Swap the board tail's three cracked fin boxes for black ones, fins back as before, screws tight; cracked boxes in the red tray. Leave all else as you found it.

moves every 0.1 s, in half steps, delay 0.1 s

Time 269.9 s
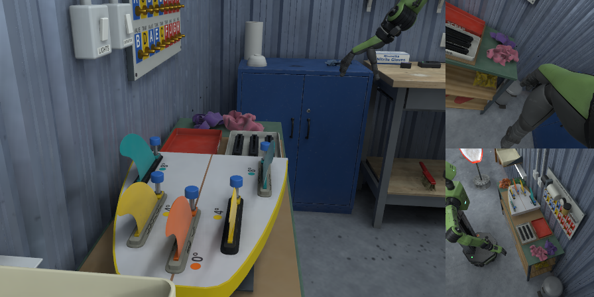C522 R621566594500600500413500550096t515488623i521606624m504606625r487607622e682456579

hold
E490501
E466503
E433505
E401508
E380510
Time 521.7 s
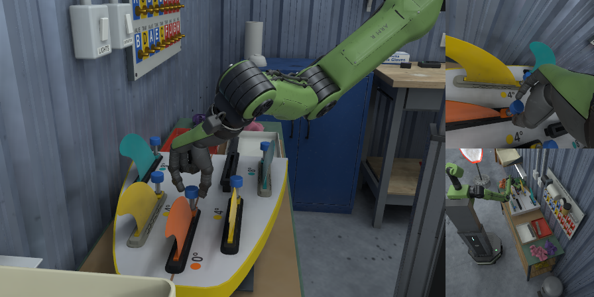C522 R488584409500600500422500563016t508526625i522569625m506545569r490542562e549550454

Rt494508500i505492499
Rt503510500i498491499
Rt508512499i494489497
Rt511508500i495492498
hold
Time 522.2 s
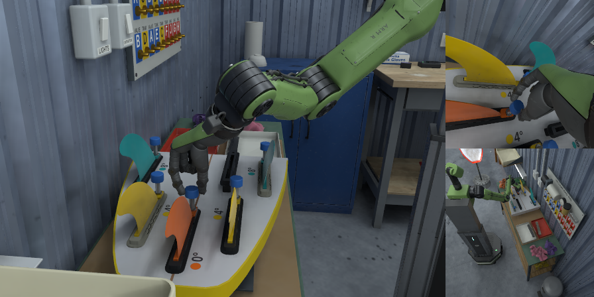C522 R488584409500600500422500563001t501536625i528559625m506545569r490542562e549550454

Rt510506499i496493498
Rt510506498i494493497
Rt511507498i494493497
Rt512508498i494493497
Rt512509497i494492497
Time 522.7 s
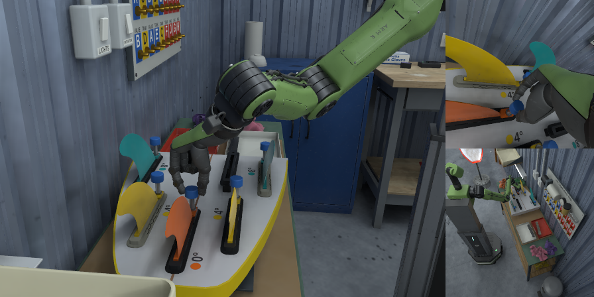C522 R488584409500600500422500563007t505532625i524562625m506545569r490542562e549550454

Rt511510497i494491497
Rt510511497
Rt504500500i497501500
Rt503498500i499504500
Rt502496500i500505500
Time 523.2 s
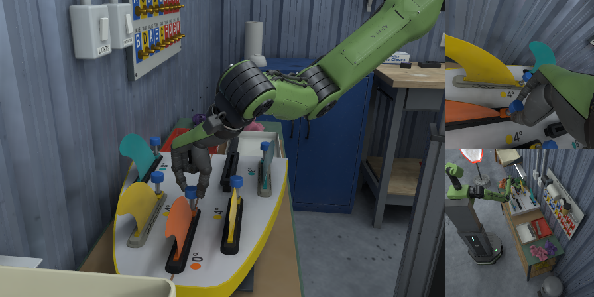C522 R488584410500600500422500563013t514528625i515566626m506545569r490542562e549550454

Rt499497499i502504499
Rt493499500i507501500
Rt487504500i512497500
Rt486507500i513494500
Rt491508500i508493500
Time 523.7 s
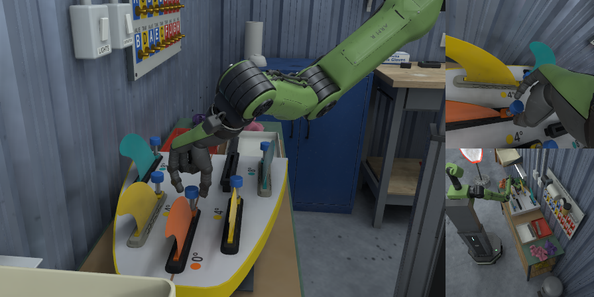C522 R488584409500600500422500563013t502528625i528566625m506545569r490542562e549550454

Rt499509499i501492499
Rt507511499i496489498
Rt509511498i494489497
Rt510507500i495493498
hold
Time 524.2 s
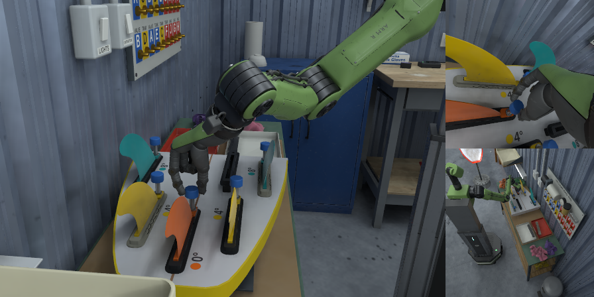C522 R488584409500600500422500563001t501536624i528559625m506545569r490542562e549550454

Rt510506499i495494497
Rt511507498i494494497
Rt512507497i494493497
Rt511508497i494492497
Rt511510497i494492497
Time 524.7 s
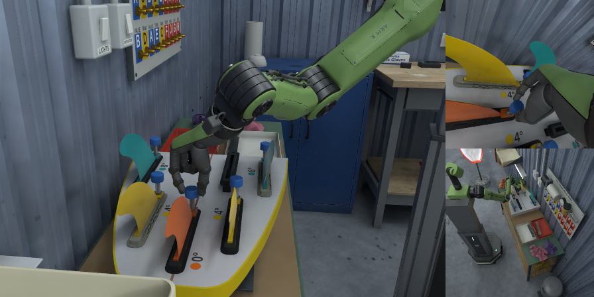C522 R488584410500600500422500563009t508531625i521563625m506545569r490542562e549550454

Rt510511497
Rt509512497i498490497
Rt503499499i498502500
Rt502496499i499505500
Rt500496500i500505500
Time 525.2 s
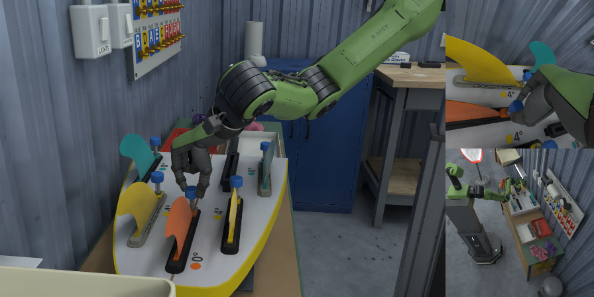C522 R488584410500600500422500563013t514528625i515566625m506545569r490542562e549550454

Rt495498500i504503500
Rt489502500i511499500
Rt486506500i514495500
Rt488507500i511493500
Rt496508500i504492500
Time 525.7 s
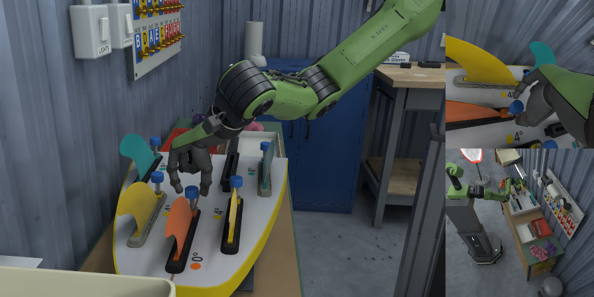C522 R488584409500600500422500563011t500530625i530565625m506545569r490542562e549550454

Rt504511499i497490498
Rt509512499i494489497
Rt510507500i495492498
Ri495493498
Rt510506499i495493497
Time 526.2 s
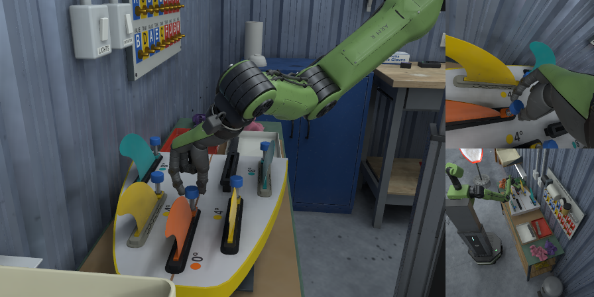C522 R488584409500600500422500563002t502535625i528559625m506545569r490542562e549550454

Rt510506498i494493497
Rt511507498i494493497
Rt512508498i494493497
Rt512510497i495492497
Ri495491497
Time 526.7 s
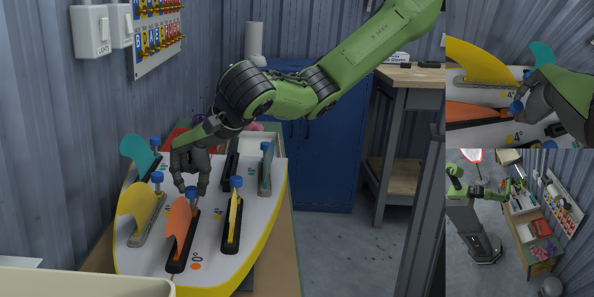C522 R488584409500600500422500563009t509530625i520564625m506545569r490542562e549550454

Rt509512497
Rt504500500i497501500
Rt503497499i499504500
Rt502496499i499505500
Rt498497500i502504500
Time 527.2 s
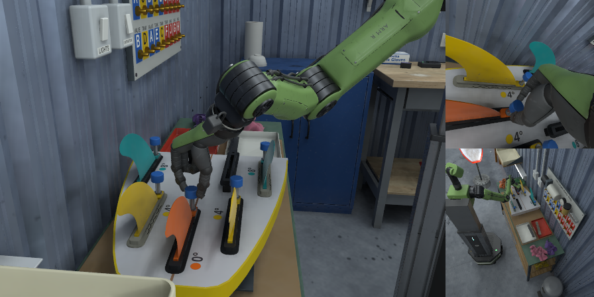C522 R488584409500600500422500563014t515527625i515567625m506545569r490542562e549550454

Rt491500500i508501500
Rt486504500i513496500
Rt486508500i513493500
Rt493508500i507492500
Rt502510499i500491498
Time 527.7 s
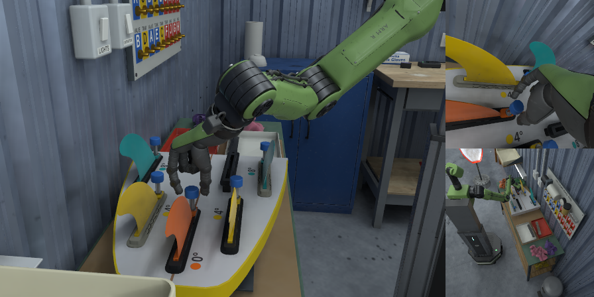C522 R488584409500600500422500563010t499530625i530564626m506545569r490542562e549550454

Rt508511499i495489497
Rt509511499i494490497
Rt510506500i495493498
Rt510506499i495494498
Rt511506499i495494498
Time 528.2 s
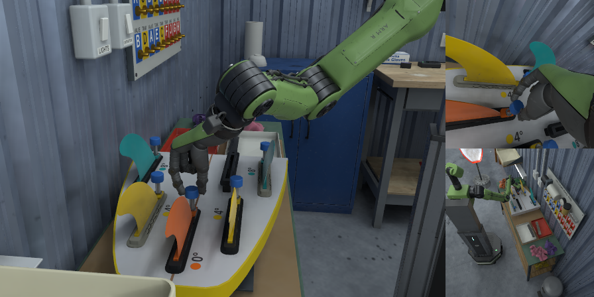C522 R488584409500600500422500563002t502535625i528559625m506545569r490542562e549550454

Rt511507498i494493497
Rt511508498i494493497
Rt511509497i494492497
Rt511510497i495492497
Rt511511497i496491497
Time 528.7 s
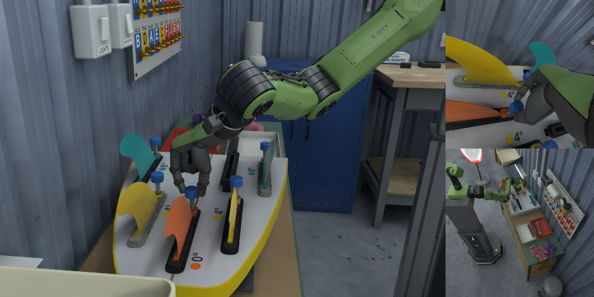C522 R488584409500600500422500563010t510530625i519564625m506545569r490542562e549550454

hold
Rt504509498i499493498
Rt502501499i499501500
Rt501496499i499506500
hold
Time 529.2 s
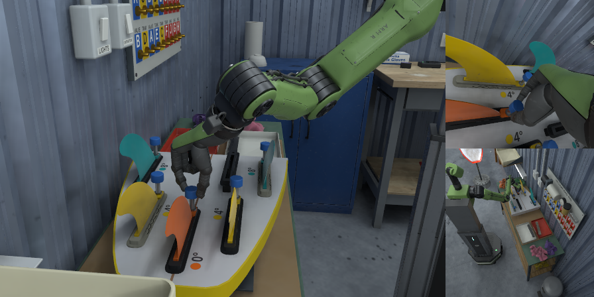C522 R488584409500600500422500563013t514528625i515566625m506545569r490542562e549550454

hold
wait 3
Rm500499503r500499501
Rt500499500i500499500r500498504
hold
Rt500504500i500495500m500499503
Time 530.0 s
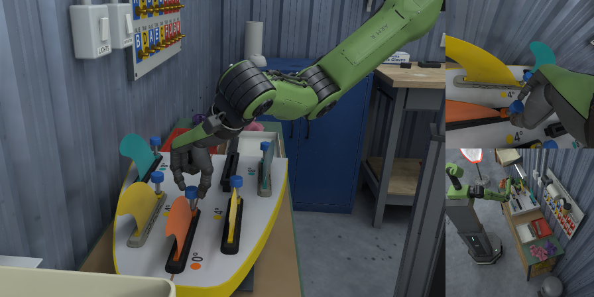C522 R488584409500600500422500563018t515525624i515570625m506544571r490540565e549550454

hold
Rt500504500i500495500
Rt500499500i500495500
Rt500501500i500498500
Rt501505499i501495498m500500499r500500499
Rt501510498i501490497m500500497r500500497
Ri501490497
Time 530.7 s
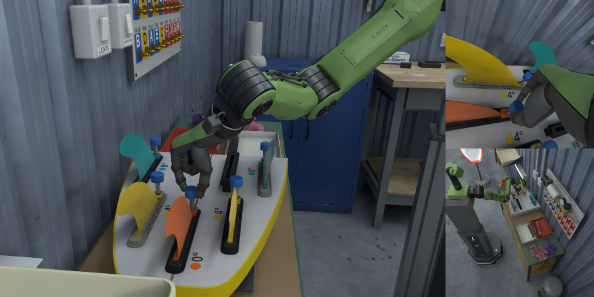C522 R488584409500600500422500563011t515528624i515565625m506543573r490540565e549550454

Rt501510498m500500497r500500497
Rm500500497r500500497
Rm500500497
Rm500500497r500500497
hold
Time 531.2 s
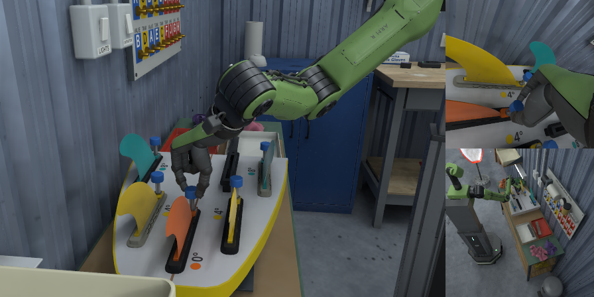C522 R488584409500600500422500563010t515529624i515564625m506544568r490540560e549550454

Rm500500497r500501497
hold
Rm500500497
Rm500501498r500501499
hold
hold
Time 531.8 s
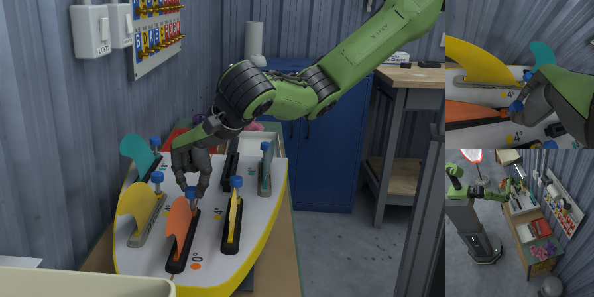C522 R488584409500600500422500563011t515529624i515564625m507544563r490543556e549550454

Rr500502499
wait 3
Rt501506498i501494498m500500501r500500501
Rt500496500i500504500m500500502r500499502
Rt498495500i501505500m500500503r500499502
Rt493497500i506503500r500499502
Rt488502500i512498500m500500502r500500502
Rt486506500i514494500m500500502r500500502
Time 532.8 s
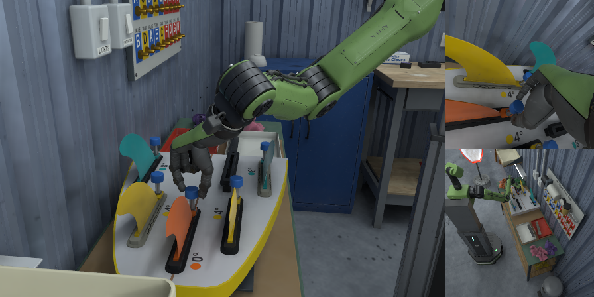C522 R488584409500600500422500563017t510525624i519569625m507544566r490542558e549550454

Rt490508500i509492500
Rt498509500i502492499m500500502r500500501
Rt506511499i496490498
Rt510511499i494489497r500500501
Rt510506500i495492498
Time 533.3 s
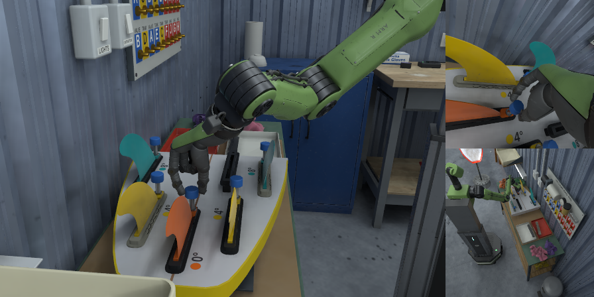C522 R488584409500600500422500563001t501536624i529558625m507544569r490543560e549550454

Ri495493498
Rt510506499i495493497m500500501
Rt510506499i494493497
Rt511507498i494493497r500499501
Rt512508498i494492497
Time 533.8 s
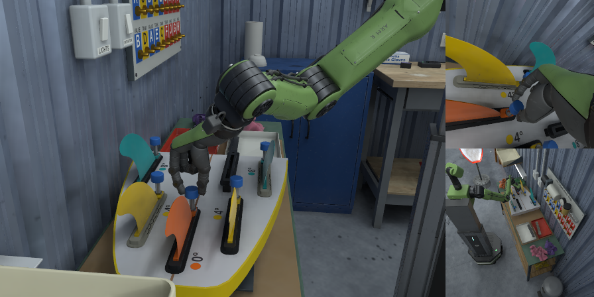C522 R488584409500600500422500563005t504533625i525561625m506544570r490542561e549550454

Rt512509497i494492496
Rt512510497i495491497
hold
Rt506499500i497501500
Rt505496500i498504500
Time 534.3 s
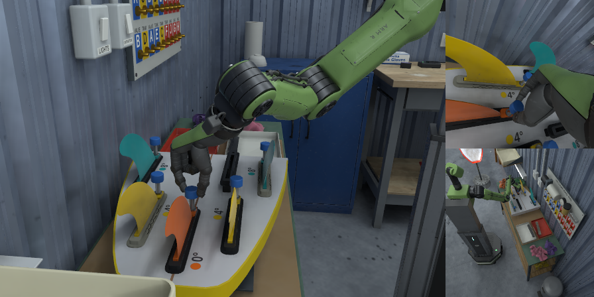C522 R488584409500600500422500563010t510529625i517564625m507544570r490542562e549550454

Rt503495500i499505500
Rt497497500i503503500
Rt490501500i509500500
Rt486505500i513495500
Rt487508500i512493500
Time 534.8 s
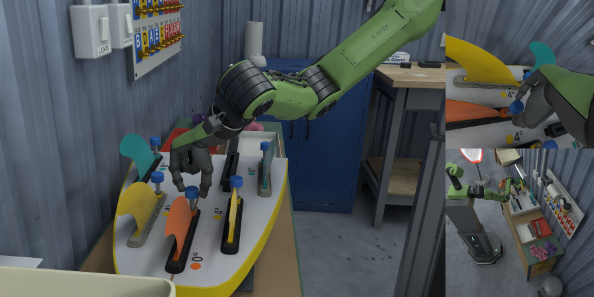C522 R488584409500600500422500563016t507525625i522568626m507544570r490542562e549550454

Rt495508499i506492499
Rt504510499i499491498
Rt509511499i494489497
Rt510507500
Ri495493498
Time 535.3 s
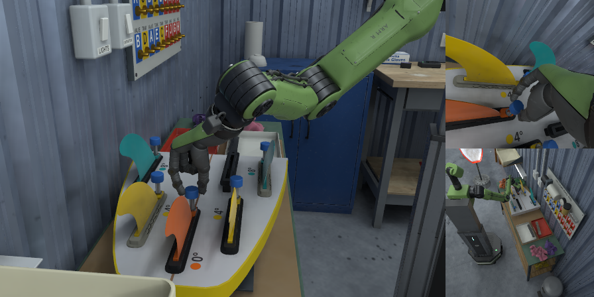C522 R488584409500600500422500563001t501535624i529558625m507544570r490542562e549550454

Rt510506499
Rt510506499i494493497
Rt512506498i494493497
Rt513506498i494493497
Rt514507498i494492497
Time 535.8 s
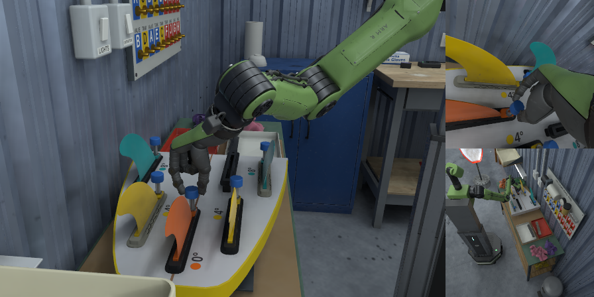C522 R488584409500600500422500563005t503532624i523561625m507544570r490542562e549550454

Rt514509498i494492497
Rt513510498i495491497
Rt509498501i496502500
Rt508496501i498503500
Rt506495500i499505500
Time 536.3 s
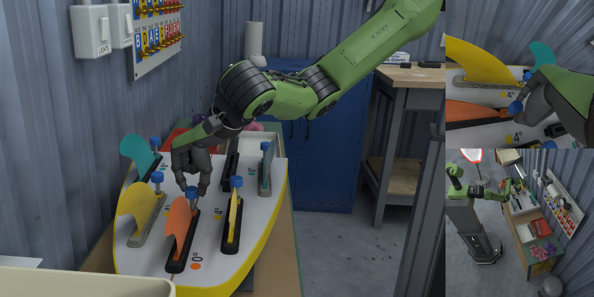C522 R488584410500600500422500563013t512528625i516566626m507544570r490542562e549550454

Rt501497500i502504500
Rt493499500i507501500
Rt487503500i512497500
Rt486507500i513493500
Rt491508499i508492499
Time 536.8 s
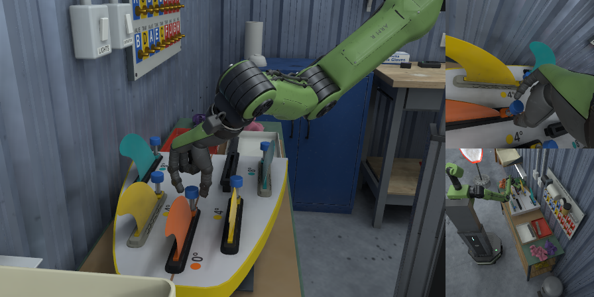C522 R488584409500600500422500563012t502528625i528565626m507544570r490542562e549550454

Rt500509499i501491498
Rt507511499i495490498
Rt509511499i493489497
Rt509506500i495493498
Rt509505500
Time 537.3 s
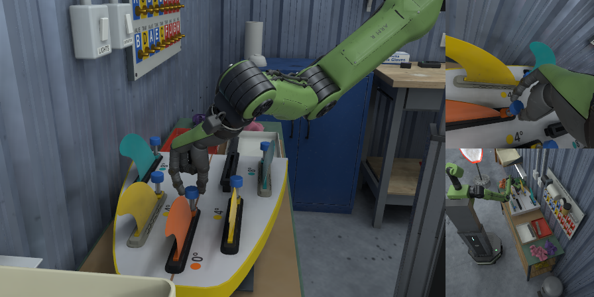C522 R488584409500600500422500563000t501536624i528558625m507544570r490542562e549550454

Rt510505499i495493497
Rt511505499i494493497
Rt512505498i493493497
Rt514506498i494493497
Rt515507498i494493497
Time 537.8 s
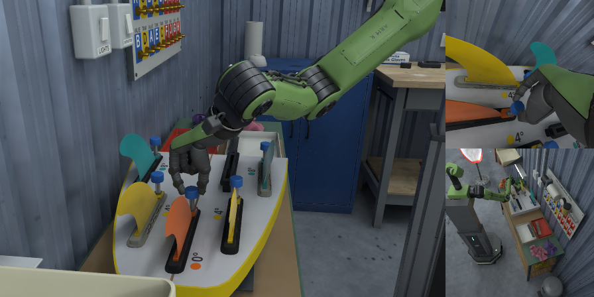C522 R488584409500600500422500562004t502533623i523561625m507544570r490542562e549550454

Rt515508498i495492497
hold
Rt510507499i499492498
Rt507500500i499499499
Rt507494501i499505500
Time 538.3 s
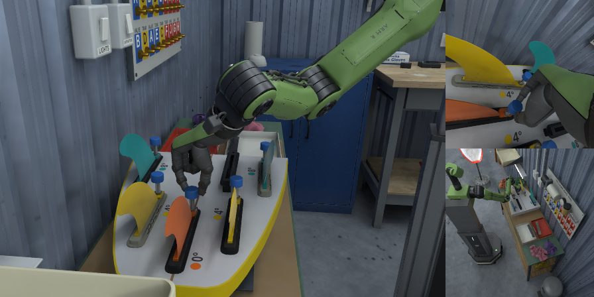C522 R488584410500600501422500563008t508531624i516563625m507544570r490542562e549550455

Ri499506500
hold
Rt501498500
hold
Rt500501500
Rt500501500m500500501r500500501
Rt500499500m500500502r500499504
Rt500499500r500499504
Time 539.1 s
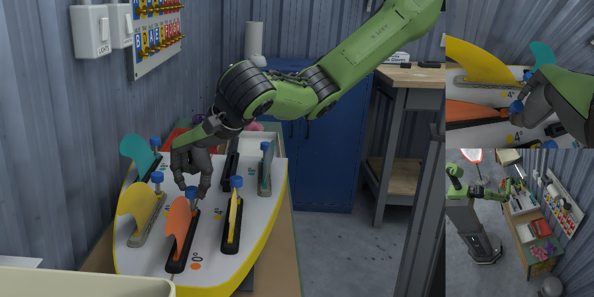C522 R488584409500600500422500563017t515525625i515570625m507544570r490542562e549550454

R500496500t500494500i500505500m500500502r500499503
R500482500500502500500t500493500i500506500
R500470500m500500502
R500466500502498501500m500499502
R500468497502492501500
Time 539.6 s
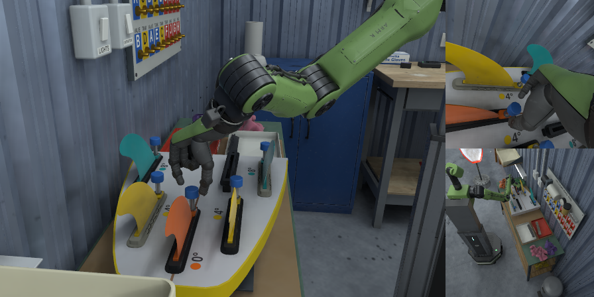C522 R488581409500600500423500564026t515518625i515575625m507544573r490540566e548549454

R495468491503484503500
R490466481503476503500
R480468465500472500500
R473474454498470499500
R475480455498474499500
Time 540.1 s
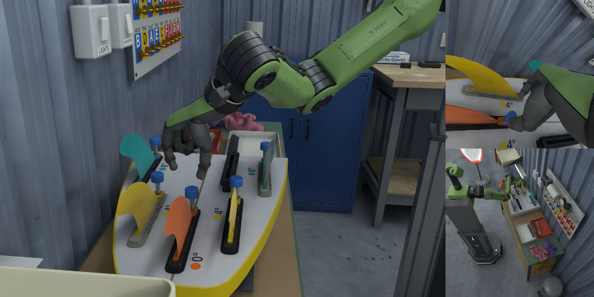C522 R485572405498600502413498550027t515518625i515576625m507543575r490540566e546546452

R483486467498482499500
R491492482
hold
hold
R502502501500500500500
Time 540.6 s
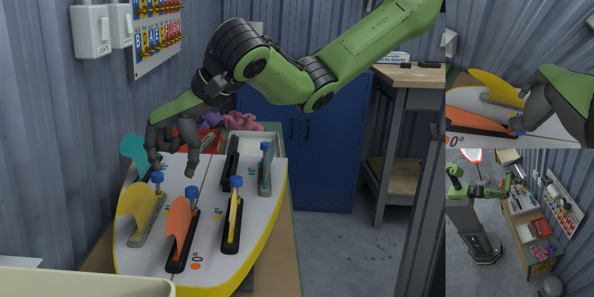C522 R481569398499600500407499537027t515518625i515576625m507543575r490540566e545544447

B500500493
R500500500 B500500477
B500500459
R499498504 B500500448
B500500450
